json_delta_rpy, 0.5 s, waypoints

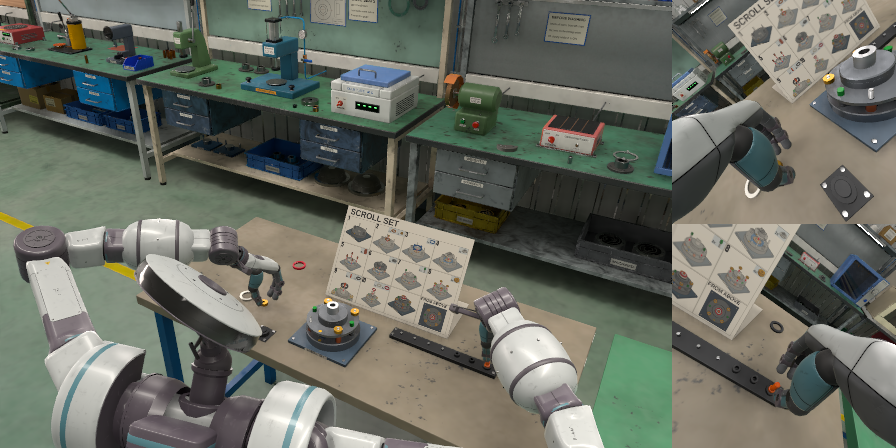R 665 -521 79, 0 0 -100, 97 -24 0, 28, tips 21 34 153, 33 82 154, 9 82 154. L 720 142 69, -1 -1 -100, -89 46 1, 31, tips 21 -32 153, 34 -83 155, 9 -84 154. Base. Camera -525 -457 1104, 83 25 -50, 29 -96 0

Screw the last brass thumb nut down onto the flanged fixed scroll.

{"right": {"position": {"x": 0.0, "y": 0.6, "z": 0.2}, "rotation": {"roll": -0.3, "pitch": -0.2, "yaw": 0.5}, "grip": 0.24, "thumb": {"thumb_x": 0.0, "thumb_y": -0.1, "thumb_z": 0.0}, "index": {"index_x": 0.5, "index_y": 0.5, "index_z": -0.1}, "middle": {"middle_x": 0.0, "middle_y": -0.1, "middle_z": 0.0}}, "left": {"position": {"x": 36.1, "y": 27.1, "z": -25.4}, "rotation": {"roll": 0.2, "pitch": -0.5, "yaw": 11.6}, "thumb": {"thumb_x": 0.0, "thumb_y": -0.2, "thumb_z": 0.1}, "index": {"index_x": -0.1, "index_y": -0.6, "index_z": 0.1}, "middle": {"middle_x": 0.0, "middle_y": -0.4, "middle_z": 0.3}}, "base": {"forward": 0.0, "left": -0.1, "turn_left": 0.0}}
